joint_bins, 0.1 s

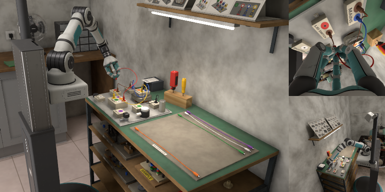R joints -45 49 82 -31 70 138, 538 315 151, 16 -53 -83, 19 -81 55, 6, tips 0 -11 142, 10 -4 146, 8 8 144, -8 7 144, -10 -4 146. Torso joints 750. Base. Camera -353 -1459 817, 50 78 -38, 85 -53 2

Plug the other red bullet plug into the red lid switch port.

127 135 124 126 126 134 54 128 128 128 128 128 128 128 128 128 128 128 128 128 128 128 128 128 128 128
